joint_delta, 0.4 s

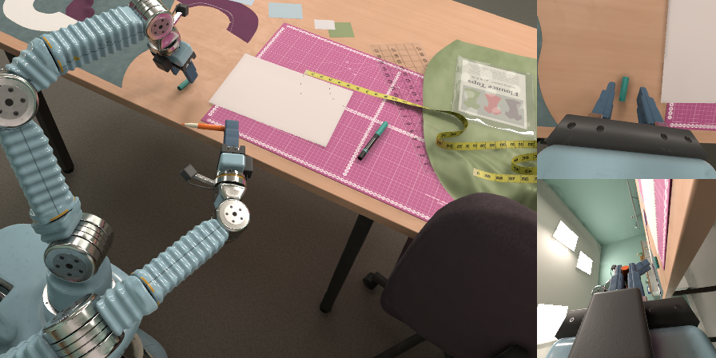R joints -53 76 27 47 72 44 -10, 238 545 834, -48 87 11, -17 3 -98, 11. L joints 21 -29 -42 92 145 -70 19, 33 666 808, 3 37 -93, 100 -9 0, 40. Torso joints 238. Camera 585 -57 1608, -22 54 -81, 88 46 7

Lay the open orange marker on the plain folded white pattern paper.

R500500500500500500500490 L501469629497479406448500
